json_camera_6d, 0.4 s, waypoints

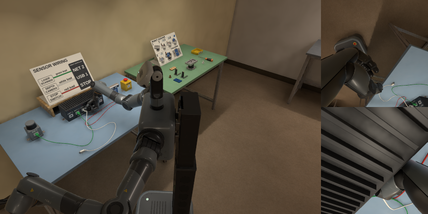R -589 21 1713, -70 62 -36, 28 70 65, 3, tips 14 38 123, 24 58 125, 6 57 125, -14 43 56. L -521 356 971, -21 -37 91, -26 -87 -42, 26, tips 17 -25 123, 25 -68 125, 6 -68 125, -13 -40 66. Base. Camera 1091, 0 -80 -60
{"right": {"position": [-0.589, 0.021, 1.713], "rotation": [-0.657, -0.355, 0.665, 0.281, 0.703, 0.654], "gripper": 0.003, "thumb": [0.014, 0.038, 0.123], "index": [0.024, 0.058, 0.125], "middle": [0.006, 0.057, 0.125], "ring": [-0.014, 0.043, 0.056]}, "left": {"position": [-0.521, 0.356, 0.971], "rotation": [-0.943, 0.322, -0.086, -0.260, -0.871, -0.416], "gripper": 0.026, "thumb": [0.017, -0.025, 0.123], "index": [0.025, -0.068, 0.125], "middle": [0.006, -0.068, 0.125], "ring": [-0.013, -0.040, 0.066]}, "base": [0.000, 0.000, 0.000]}

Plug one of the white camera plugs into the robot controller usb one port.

{"right": {"position": [-0.586, 0.021, 1.710], "rotation": [-0.656, -0.361, 0.663, 0.274, 0.704, 0.655], "gripper": 0.000, "thumb": [0.022, 0.078, 0.102], "index": [0.023, 0.035, 0.115], "middle": [0.006, 0.035, 0.113], "ring": [-0.013, 0.042, 0.056]}, "left": {"position": [-0.522, 0.356, 0.971], "rotation": [-0.943, 0.323, -0.086, -0.261, -0.872, -0.415], "gripper": 0.026, "thumb": [0.017, -0.025, 0.123], "index": [0.025, -0.068, 0.125], "middle": [0.006, -0.068, 0.125], "ring": [-0.013, -0.040, 0.066]}, "base": [0.000, 0.000, 0.000]}
